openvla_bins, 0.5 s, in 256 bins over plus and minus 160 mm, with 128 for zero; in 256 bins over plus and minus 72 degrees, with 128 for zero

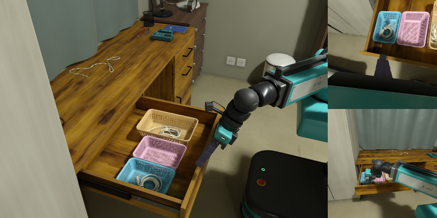R 124 182 968, -46 78 44, 28 -34 90, 0. Camera 878, -1 -81 -59

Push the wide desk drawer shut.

139 192 133 123 124 126 5
